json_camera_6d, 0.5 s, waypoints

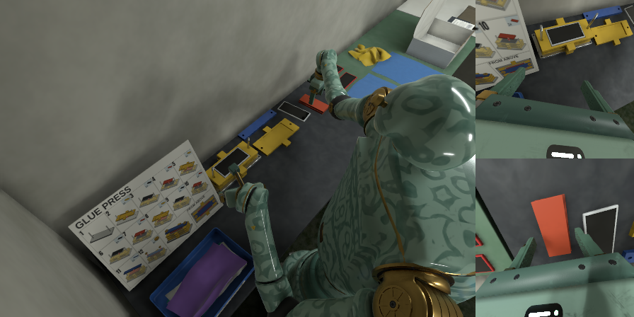R 375 -295 1400, -1 60 80, -62 62 -47, 76. L 5 104 937, -15 -1 99, 97 -22 15, 110. Base. Camera 992, 0 -60 -80
{"right": {"position": [0.375, -0.295, 1.400], "rotation": [0.783, 0.500, -0.371, -0.622, 0.624, -0.473], "gripper": 0.076}, "left": {"position": [0.005, 0.104, 0.937], "rotation": [-0.213, -0.976, -0.042, 0.965, -0.217, 0.147], "gripper": 0.110}, "base": [0.000, 0.000, 0.000]}

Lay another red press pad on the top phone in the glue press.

{"right": {"position": [0.375, -0.278, 1.424], "rotation": [0.774, 0.511, -0.375, -0.634, 0.621, -0.462], "gripper": 0.076}, "left": {"position": [0.005, 0.104, 0.936], "rotation": [-0.213, -0.976, -0.041, 0.965, -0.217, 0.148], "gripper": 0.110}, "base": [0.000, 0.000, 0.000]}
